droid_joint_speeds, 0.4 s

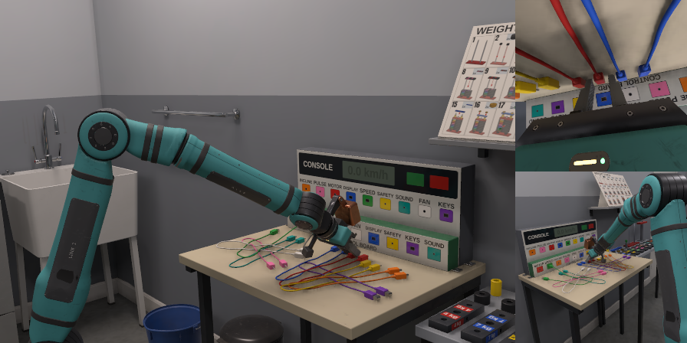R joints 14 13 106 54 26 -71, 883 -129 20, 72 18 -67, -25 97 0, 27. Camera 67 -1405 531, 38 91 -18, 92 -39 -4

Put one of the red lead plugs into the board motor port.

[0.00, 0.00, 0.00, 0.00, 0.00, 0.00, 1.00]
